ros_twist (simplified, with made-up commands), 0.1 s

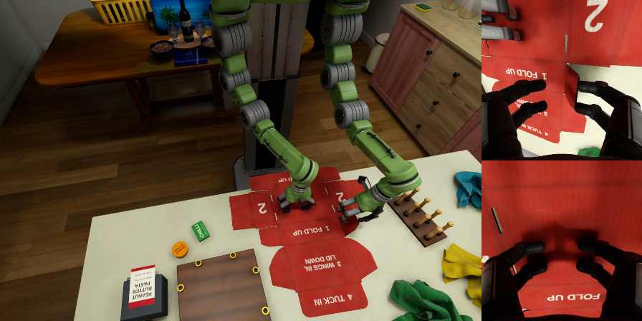R 515 -12 1, 1 1 -100, -1 100 1, 44, tips 18 -30 131, 18 30 131, -18 30 131, -18 -30 131. L 615 157 70, 1 -32 -95, -2 95 -32, 42, tips 18 28 129, 18 -30 130, -18 -30 130, -18 28 128. Base. Camera 968 -259 929, -61 5 -79, 12 99 -3

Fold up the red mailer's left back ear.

right_twist: {linear: {x: -0.001, y: -0.004, z: 0.001}, angular: {x: 0.00, y: 0.00, z: 0.00}}
right_gripper: {position: 0.049}
right_thumb: {thumb_x: 0.000, thumb_y: 0.000, thumb_z: 0.000}
right_index: {index_x: 0.000, index_y: 0.000, index_z: 0.000}
right_middle: {middle_x: 0.000, middle_y: 0.000, middle_z: 0.000}
right_ring: {ring_x: 0.000, ring_y: 0.000, ring_z: 0.000}
left_twist: {linear: {x: 0.000, y: -0.129, z: -0.002}, angular: {x: 0.00, y: 0.00, z: 0.00}}
left_gripper: {position: 0.039}
left_thumb: {thumb_x: 0.000, thumb_y: 0.000, thumb_z: 0.000}
left_index: {index_x: 0.000, index_y: 0.000, index_z: 0.000}
left_middle: {middle_x: 0.000, middle_y: 0.000, middle_z: 0.000}
left_ring: {ring_x: 0.000, ring_y: -0.002, ring_z: 0.010}
cmd_vel: {linear: {x: 0.000, y: 0.000}, angular: {z: 0.00}}
